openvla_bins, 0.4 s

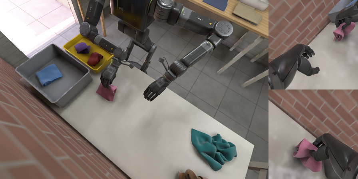R -173 -27 878, -27 69 67, -44 53 -72, 6, tips 16 40 123, 19 61 125, 4 60 125, -13 56 122, -27 56 109. L 96 22 794, -23 51 83, 77 -42 48, 50, tips 15 -15 124, 21 -79 125, 4 -80 126, -13 -79 121, -27 -82 109. Base. Camera 892, 7 -42 -90

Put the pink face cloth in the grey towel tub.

114 112 77 144 137 125 0 128 128 128 128 128 128 128 128 128 128 128 128 128 128 128 128 128 128 128 128 128 132 128 128 128 128 128 128 128 128 128 128 128 128 128 128 128 128 128 128
